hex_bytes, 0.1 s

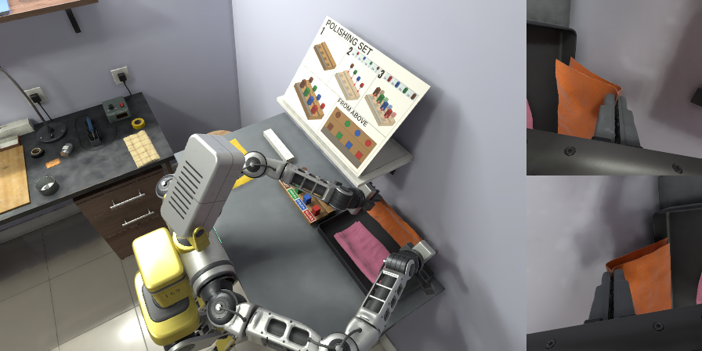R 509 941 450, 71 53 46, -47 85 -25, 2. L 395 941 654, 77 53 36, 47 -85 25, 2. Base. Camera 1881, 0 78 63, 100 1 0

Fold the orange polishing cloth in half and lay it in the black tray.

7FD81D7C57EB8037FCF8A7FA7EB7C68157FD7FAF8C800800800
